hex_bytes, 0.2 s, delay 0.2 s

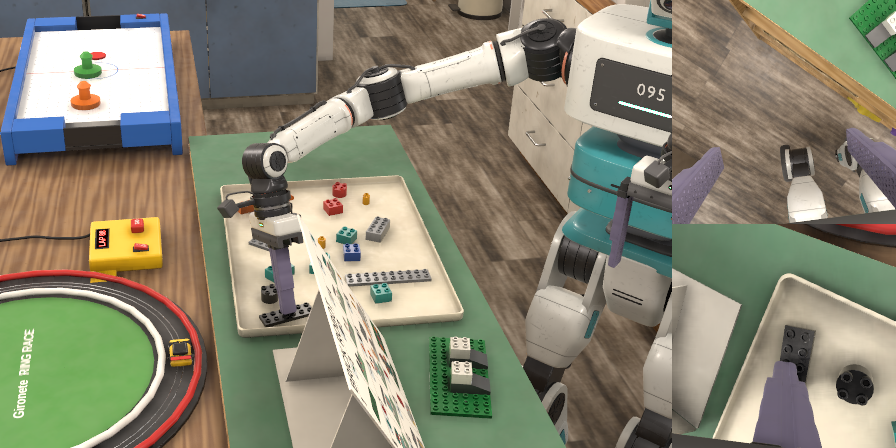R -61 1014 1410, 16 93 -33, -41 37 84, 0. L 492 790 1196, 0 100 0, -80 0 60, 128. Base. Camera 1042, 1 51 86, 100 -2 0

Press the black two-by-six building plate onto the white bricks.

8077E57C57E98107FAAFF800800800800800800000800800800
